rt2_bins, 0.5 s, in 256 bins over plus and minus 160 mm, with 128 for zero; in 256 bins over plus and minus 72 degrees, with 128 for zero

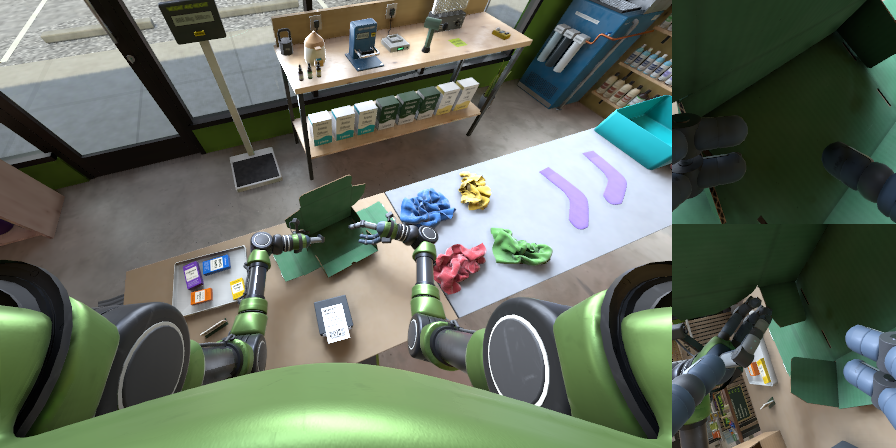R 502 -83 960, 19 85 -50, -10 -48 -87, 72, tips 0 -45 145, 12 45 146, -12 44 147. L 526 90 890, 56 -45 -69, -28 -89 35, 40, tips 0 29 130, 12 -28 130, -12 -28 130. Base. Head 0 60. Camera 99 0 1735, 50 0 -87, 0 -100 0

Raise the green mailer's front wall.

0 152 123 121 86 123 144 109 128 128 128 128 128 128 128 128 127 128 128 128 128 128 128 173 128 128 128 128 128 128 128 128 129 128 128 128 128 128
